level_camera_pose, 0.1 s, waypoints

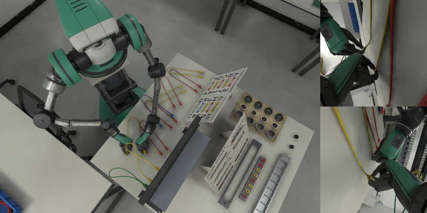R -208 1268 186, 2 59 -81, 100 -1 2, 0, tips 17 36 124, 17 59 125, 7 45 63, -10 43 56, -22 42 51. L -100 1293 193, 23 58 -78, 96 0 28, 0, tips 15 -37 124, 17 -60 126, 7 -44 69, -10 -40 61, -21 -40 55. Base. Camera 1310, 0 93 36, 100 0 0
R448817296502559419600499502000t500500500i500500500m500500500r500500500l500500500 L475823298523558422596500528000t500500500i500500500m500500500r500500500l500500500 B500500500

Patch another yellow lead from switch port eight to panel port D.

R448817296503559419600500504000t502529487i505471485 L475820298524558422596500528000t502484494i502517494m500500498r500500498l501500500
